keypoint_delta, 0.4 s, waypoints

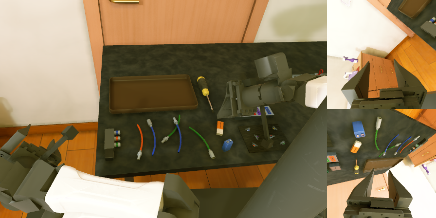R 224 547 509, -55 70 46, -83 -37 -42, 39. L -277 504 377, -36 42 83, 66 74 -8, 66. Camera 701, 4 72 69, 100 -6 0

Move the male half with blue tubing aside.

R380516581556526478569558494 L516504511523509491574506532
